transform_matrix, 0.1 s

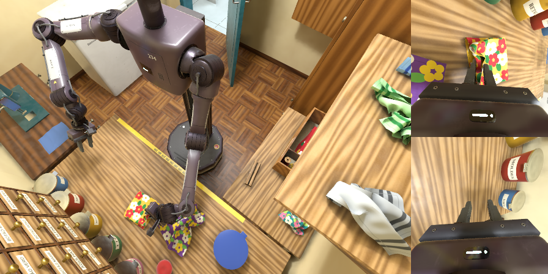R 537 -219 991, 50 11 -86, 86 0 50, 37. L 613 225 868, 34 -54 -77, -16 -84 52, 18. Base. Camera 475 512 1879, -32 -26 -91, -56 83 -4
right matrix: -0.053 0.863 0.502 0.537 0.994 -0.001 0.108 -0.219 0.094 0.504 -0.858 0.991; gripper: 0.037
left matrix: 0.925 -0.162 0.344 0.613 0.054 -0.840 -0.539 0.225 0.376 0.517 -0.769 0.868; gripper: 0.018
base: 0.000 0.000 0.000

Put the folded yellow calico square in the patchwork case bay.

right matrix: -0.053 0.863 0.502 0.537 0.994 -0.002 0.109 -0.219 0.095 0.504 -0.858 0.991
left matrix: 0.926 -0.160 0.343 0.613 0.049 -0.847 -0.529 0.231 0.375 0.507 -0.776 0.869
